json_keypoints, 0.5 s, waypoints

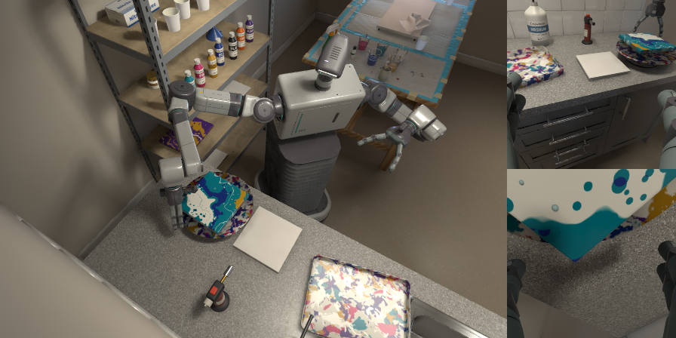R 411 -677 1017, 3 -14 -99, 100 2 3, 126, tips 0 -75 146, 12 72 147, -12 74 147. L 437 90 1152, 38 -89 -26, -92 -39 1, 126, tips 0 75 145, 12 -74 147, -12 -74 147. Camera 1010 -521 2035, -57 14 -81, 23 97 0
{"right": {"points": [407.1, -660.4, 1135.5, 338.0, -678.3, 1014.5, 484.0, -675.3, 1018.9], "thumb": [0.0, -74.5, 145.6], "index": [11.5, 71.8, 147.4], "middle": [-11.5, 73.7, 146.7]}, "left": {"points": [392.2, 196.6, 1183.6, 370.2, 61.3, 1152.8, 504.6, 118.8, 1151.2], "thumb": [0.0, 75.1, 145.4], "index": [11.5, -74.1, 146.5], "middle": [-11.5, -74.1, 146.5]}}

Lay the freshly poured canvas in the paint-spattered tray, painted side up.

{"right": {"points": [383.1, -664.2, 1158.1, 318.9, -650.4, 1033.9, 461.7, -679.9, 1042.7], "thumb": [0.0, -75.0, 145.2], "index": [11.5, 73.1, 146.8], "middle": [-11.5, 73.6, 146.8]}, "left": {"points": [406.1, 77.5, 1176.5, 369.2, -56.1, 1153.5, 505.9, -9.9, 1130.2]}}
